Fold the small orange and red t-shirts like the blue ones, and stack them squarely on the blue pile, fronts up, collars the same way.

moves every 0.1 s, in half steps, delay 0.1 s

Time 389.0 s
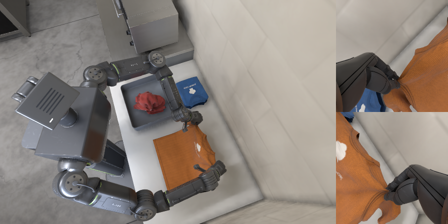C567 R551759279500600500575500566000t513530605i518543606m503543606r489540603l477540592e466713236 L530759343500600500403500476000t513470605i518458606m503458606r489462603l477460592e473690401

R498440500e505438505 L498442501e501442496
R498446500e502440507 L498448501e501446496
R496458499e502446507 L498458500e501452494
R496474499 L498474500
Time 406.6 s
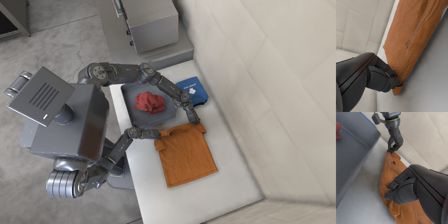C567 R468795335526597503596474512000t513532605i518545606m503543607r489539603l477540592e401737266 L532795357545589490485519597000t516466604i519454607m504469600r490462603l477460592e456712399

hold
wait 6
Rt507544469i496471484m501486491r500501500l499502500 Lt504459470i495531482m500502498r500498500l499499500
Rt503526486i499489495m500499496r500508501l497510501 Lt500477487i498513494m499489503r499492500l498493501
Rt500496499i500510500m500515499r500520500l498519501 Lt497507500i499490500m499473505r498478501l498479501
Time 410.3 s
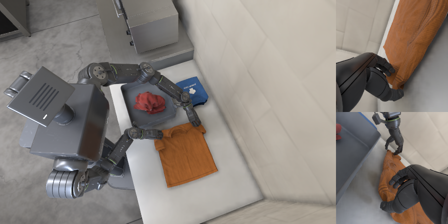C567 R468794335526597503596474513040t512513605i517565605m503566605r490566602l477567592e402737264 L532794358545589490485519597040t513487604i518435605m503434605r489434602l477433592e456712399

hold
R498482500 L498484501500498502500
R496464499500496500500 L497468503500496502500
R494436499500494500500 L498446508499492504500
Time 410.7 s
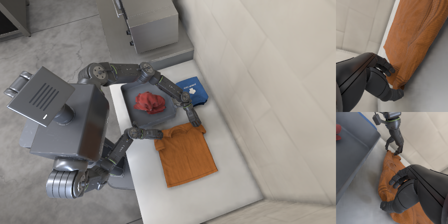C567 R468793335526597503596474513040t512513605i517565605m503566605r490566602l477567592e402737264 L532793357545589490484519597040t513487604i518435605m503434605r489434602l477433592e456711399

R493416496500490500500 L496428509499488506500
R492402492500486500500 L493414511498482510500
R492398484500480500500e496502458 L489406512499478514500
R493402469500476500500e504502441 L485406511498476516500
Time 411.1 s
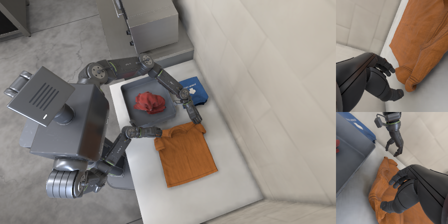C567 R467780335525597505595474518040t512513605i517565605m503566605r490566602l477567592e400738261 L532783359543590493477519595040t513487604i518435605m503434605r489434602l477433592e456704408

R495408452500474498500e512502427 L483410510498474516500
R497418435500474500500e515498413 L481418510498474516500
R501426422500474500500 L480426507500476516500
R502436414500476500500 L480434507500478516500
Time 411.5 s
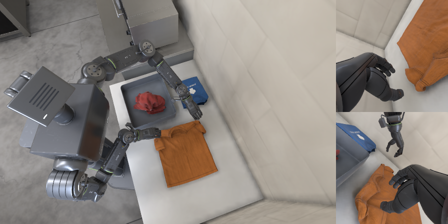C567 R467765326524597509591474532040t512513605i517565605m503566605r490566602l477567592e401738247 L529768361535594498461517591040t513487604i518435605m503434605r489434602l477433592e460683417

R506446409500478500500 L480442507501480515500
R507454405500480500500 L480450507501480515500
R508460401499480498500 L480454505501480513500
R509466397499482498500 L481460503501482513500
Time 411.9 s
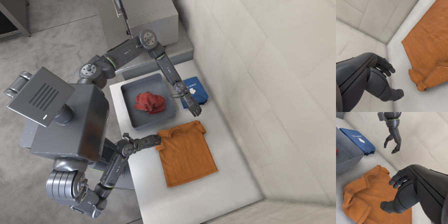C567 R468758314523597511587474542040t512513605i517565605m503566605r490566602l477567592e403735235 L527760362529596501452514586040t513487604i518435605m503434605r489434602l477433592e464671417

R507472395500482500500e525442374 L481464503502484511500
R508478393500484500500e523430372 L481468502500484510500
R509482397500484500500 L481472502500484508500e503462497
R508488409500488500500 L484478500500488508500e498476501
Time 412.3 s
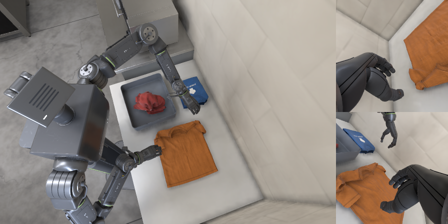C567 R470754298522597514583474550040t512513605i517565605m503566605r490566602l477567592e406727216 L524755362523597503443511581040t513487604i518435605m503434605r489434602l477433592e466660416

R505492429500490500500 L485486501502490507500e492488506
R503496455 L488492499e498494501
L492496500e498496501
hold
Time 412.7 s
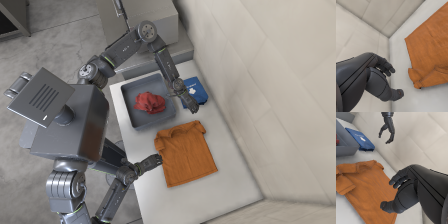C567 R471753287521597515580474554040t512513605i517565605m503566605r490566602l477567592e408717201 L522753362520598505438509578040t513487604i518435605m503434605r489434602l477433592e465657416

hold
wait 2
R510502494t500495500i500506500m500505500r500506500l500506500 L494500492500500502500t500499500i500501500m500502500r500504500l500503500
R523506489498500501500t500494500i500507500m500506500l501504501 L487504485t501487498i500506499m500503499
R544510482497502503500r500505500 L480510472499502506500t500498500i500502500m500502500r500502500
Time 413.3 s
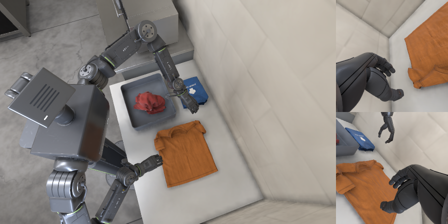C567 R471753287521597515580474554042t512512605i517567605m503567605r490567602l476569592e408716200 L521753362519598505438508578040t513487604i518435605m503435605r489435602l477434592e465657416

R559514477497502505500l500502500 L474516465499502506500t500492499i500504500m500503500r500501500
R568518473496504507500 L469520457498504508500t502479494i500512498m500508499
R573520472496504507500 L467524457498504508500t500498500i500501500m500501500
R573524472497504505500 L467528457498504508500t499508502i500497501
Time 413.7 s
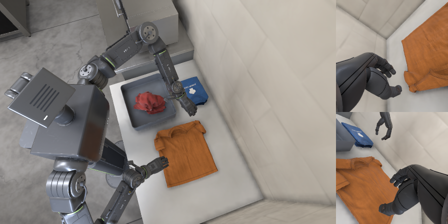C567 R479755284519597513581477554052t512507605i517572605m503572605r490572602l477573592e414715200 L518755358516599504439507579021t513474603i518442605m503440605r489438602l476436592e467658414

R570528474497504505500 L469530459498504510500m500497501
R570532476497504505500 L468532461498504510500
R568534475494504507500 L470534462498504510500t500503500i500499500
R567536477494504507500 L472538464498504510500
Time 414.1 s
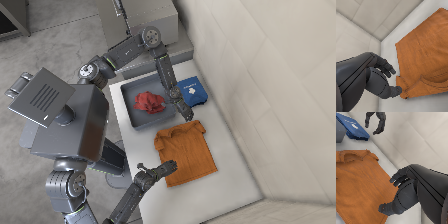C567 R492760279515598510583482553052t512507605i517572605m503572605r490572602l477574592e422715202 L513760351511599503440504580030t512482605i518439606m503438605r489438602l476436592e471662411

R567538477494506507500 L474540465498504508500
R565542479496506507500 L475542467498504508500
R565546479497506505500 L477544468498504510500
R562548480497504505500 L479546470498504510500
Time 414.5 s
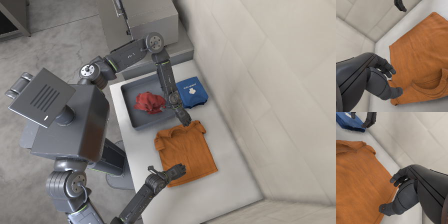C567 R502766275511599507585487551052t512507605i517572605m503572605r490572602l477574592e429716205 L509767345506600501442502581032t512483604i518439606m503438605r489438602l476436592e474667407

R562548482494504507500 L480548472498504510500
R560550484494504507500e550500533 L481548475
R559552486494502509500 L482550479499502506500
R557554487494502507500 L484552482
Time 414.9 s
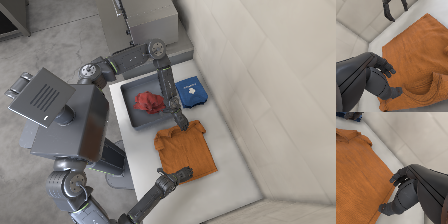C567 R511773273508600505586491549052t512507605i517572605m503572605r490572602l477574592e434717208 L506773341502600500443501582032t512483604i518439606m503438605r489438602l476436592e475672404

R555558487494502509500 L485554484
R548562489494500509500 L487558485
R541566492494500509500 L491562487
R526572496 L494568492
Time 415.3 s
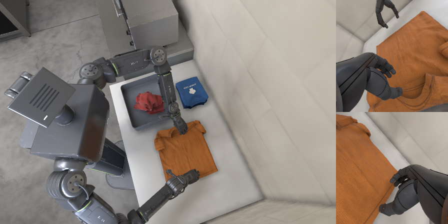C567 R520784271502600502587497549052t512507605i517572605m503572605r490572602l477574592e444717216 L504783338500600500444500583032t512483604i518439606m503438605r489438602l476436592e475682401

R515572498497500503500 L495570495
R504566499 L496564499
R500552498 L496552499
R498532500 L496534501
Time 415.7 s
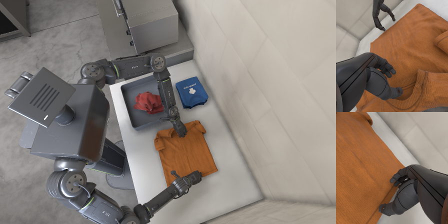C567 R523794270500600500587500549052t512507605i517572605m503572605r490572602l477574592e446719221 L504793337500600500444500583032t512483604i518439606m503438605r489438602l476436592e473690399

R498516500
hold
hold
hold
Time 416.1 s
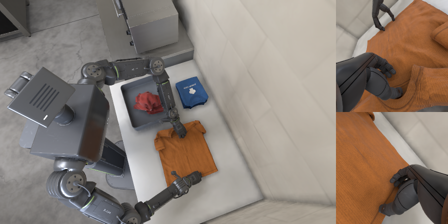C567 R523798270500600500587500549052t512507604i517572605m503572605r490572602l477574592e447720223 L503797338500600500444500583032t512483604i518439606m503438605r489438602l476436592e471694398

Rm500501500
hold
Ri501500500 L500500500
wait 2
Rt500499500
hold
Ri500500501
Rm500501501
hold
Lt500495500i500506500m500505500r500505500l500506500
hold
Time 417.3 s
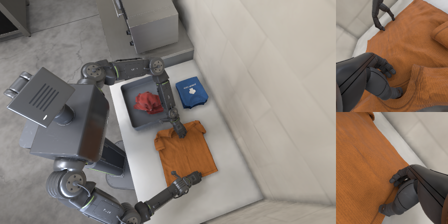C567 R523798270500600500587500549053t513506604i518572606m503572605r490572602l477574592e447720223 L504797338500600500444500583031t513483604i518439606m503439605r489438602l476436592e471694398

Ri499500499m500502500 Lt500495500i500506500m500505500r500505500l500506500
Lt500495500i500506500m500505500r500505500l500505500
Li500506500m500505500r500505500l500505500
Lt500496500i500506500m500505500r500506500l501505500
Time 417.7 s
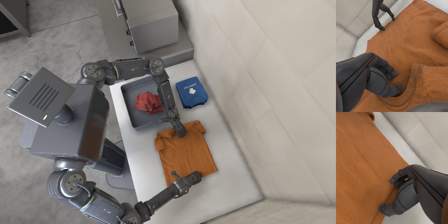C567 R523798270500600500587500549053t513506604i517572605m503572605r490572602l477574592e447720223 L504797338500600500444500583018t513477605i518447606m503445605r489445602l476444592e471694398

Lt500495500i500507500m500505500r500506500l501505500
Rt501500500 Lt500495500i500507500m500505500r500506500l500505500
Ri501500500 Lt500495500i500507500m500506500r500506500l500505500
Lt500494500i500508499m500506500r500506500l500505500
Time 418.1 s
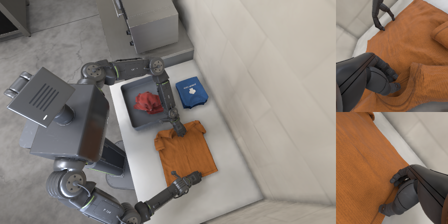C567 R523798270500600500587500549053t513507604i517572605m503572605r490572602l477574592e447720223 L504797338500600500444500583007t513472605i518454606m503451606r489452603l477450592e471694398

Lt500494500i500507498m500506500r500506500l500505500
Lt500493499m500506499r500506500l500505500
Lt500491499m500507499r500505499l500505500
Lt501485495i499507497m500505497l500505500
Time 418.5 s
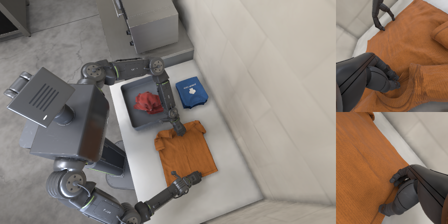C567 R523798270500600500587500549053t513507604i518572605m503572605r490572602l477574592e447720223 L504797338500600500444500583000t513470606i518458606m503457606r489459603l477456592e471694398

Lt504466483i497518491m501510494
Lt508452466i495527483m502516490
Rt500500501 Lt508453463i495529482
hold
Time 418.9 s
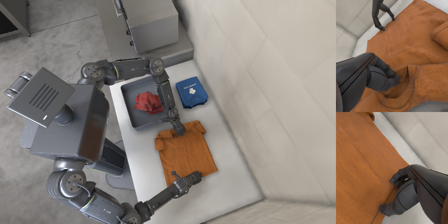C567 R523798270500600500587500549053t513507604i518572605m503572605r490572602l477574592e447720223 L504797338500600500444500583000t511463604i519458605m502458606r489461602l477461592e471694398

Lm502516490
Rm500501501 Li494530481m502517490
Rt500503499i500497500m500499500r500496500l500496500
Rt500512499i499492500m500496500r500494500l500494500
Rt501521497i499488499m500493499
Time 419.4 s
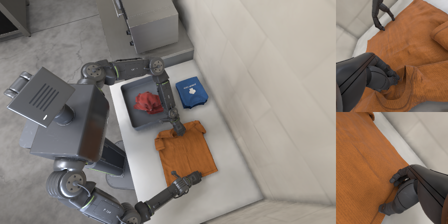C567 R523798270500600500587500549051t513508605i518570605m503572605r490570602l477571592e447720223 L504797338500600500444500583000t511462604i519457606m503458606r489462602l477461592e471694398

Ri500489499m500492499r500494500l500495500
Rt501510498i500491499m500492499r500492500l500493500
Rt500501500m500494500r500491500l500491500
Rt499497501m500496501r500492500l500492500
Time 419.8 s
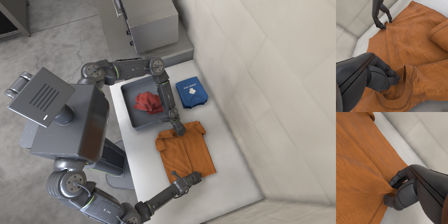C567 R523798270500600500587500549022t514526602i517558604m503562604r490561602l477563592e447720223 L504797338500600500444500583000t511462604i519457606m503458606r489462602l477461592e471694398

Rt499496501i500499501m500497501
Ri500499501r500496500l500496500
Rt500497501r500497500
Rm500499500l500497500
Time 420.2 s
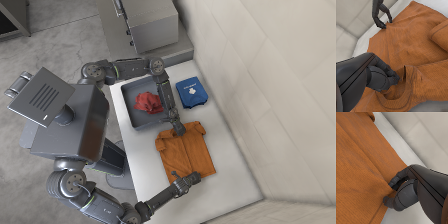C567 R523798270500600500587500549022t513523603i517556605m503559605r490554602l476556592e447720223 L504797338500600500444500583000t511462604i519457606m503458606r489462602l477461592e471694398

Rm500499500r500498500
Ri500499500m500498500
hold
Rr500499500l500499500 L498496500
Rr500499500 L498488501500498500500
L498482501500496500500
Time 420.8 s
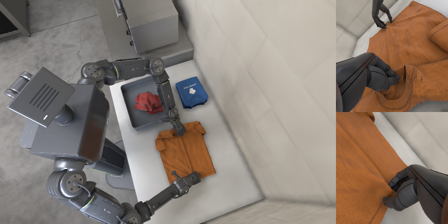C567 R523798270500600500587500549021t513522604i517556605m504557605r490552602l476553592e447720223 L504797338500600500444500583000t511462604i519457606m503458606r489462602l477461592e471694398

Rr500499500 L497476503500494500500
L497474503500494498500
L499474504500492500500e509476506
L498480501
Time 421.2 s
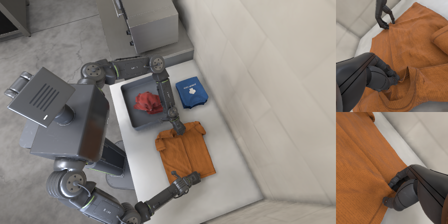C567 R523798270500600500587500549021t513522604i517556605m504557605r490551602l476553592e447720223 L503793338500600500441500581000t511461604i519457606m503458606r489462602l477461592e472692400

L498486500500496500500
hold
hold
hold
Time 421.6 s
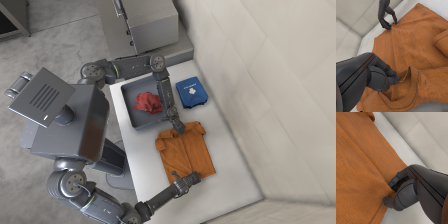C567 R523798270500600500587500549021t513522604i517555605m504557605r490551602l476553592e447720223 L503791338500600500439500580000t511461603i519457606m503458606r489462602l477461592e472689400

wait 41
Lt510458465
hold
hold
hold
hold
hold
hold
hold
hold
hold
hold
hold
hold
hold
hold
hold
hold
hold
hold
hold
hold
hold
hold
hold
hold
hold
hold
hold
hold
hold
R497502495 L498494500
R498502491 L499488498
R502502484 L499480498499498498500
R504502476 L497476497497496497500
R507502471 L497474497495496497500
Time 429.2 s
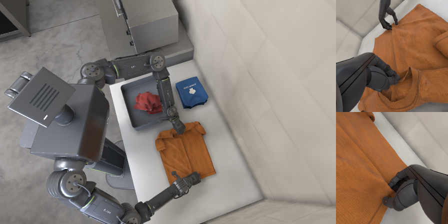C567 R524798269500600500587500549021t513522604i517555605m504557605r490551602l476553592e447720223 L503790338500600500439500580000t511461603i519457606m503458606r489462602l477461592e473688401

R508502467l501499500 L497476497495496497500
R508502467 L498480500495496495500
R508502467 L498486500493496494500
R508502467 L495494503493496494500t509462467i495524483
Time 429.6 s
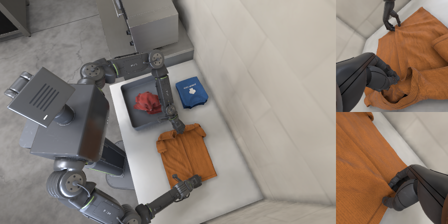C567 R525798265500600500587500549021t514522604i517555605m504556605r490551602l477552592e448718222 L503786338502600497438504578000t512457602i518462604m503457607r489462602l477461592e471687403

R508502467 L492500506491496494500t509463468
R506502467 L489504512491496494500
R508502467 L488506514491496494500
R508502467 L488508516491496494500i495524484
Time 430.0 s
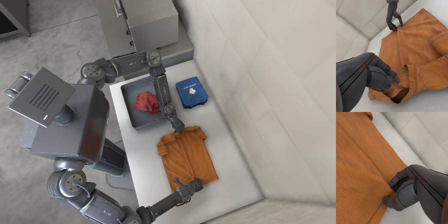C567 R527798261500600500587500549021t514522604i517555605m504556605r490551602l477552592e449716220 L502786338506600493436509576000t512457602i518463604m502457607r489462602l477461592e467690407

R508502467 L490510516494496492500
R508502467 L490514516494496492500
R506502467 L490518514494496492500
R506502468 L491522512493496494500
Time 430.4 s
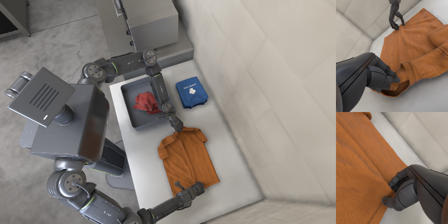C567 R529798255500600500587500549021t514522604i517555605m504556605r490551602l477552592e451715219 L501788341510599489435515574000t512457602i518462604m502457607r489462602l477461592e458696412

R505502470 L491526512495496495500
R506502475 L493528511495496495500
R506502477 L493528511495496495500t509463468
R503502480 L494526509
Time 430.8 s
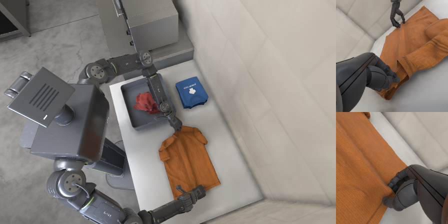C567 R530798251500600500587500549021t514522604i517555605m504556605r490551602l477552592e451714219 L500792343513598486434519573000t512456602i518462604m502457607r489462602l477461592e452702412

R502502484 L494520507497498497500
hold
L498506501
hold
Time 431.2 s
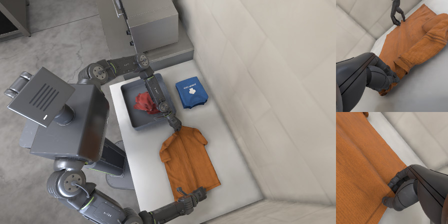C567 R531798249500600500587500549021t514522604i517555605m504556605r490551602l477552592e452714219 L499795344514598485433521572000t512456602i518462604m502457607r489462602l477461592e448706412

hold
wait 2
R497500497
Rt498495501i500505501m500504501r500506501l499506501
Rt498487501i500513501m500513501r500515501l498517501
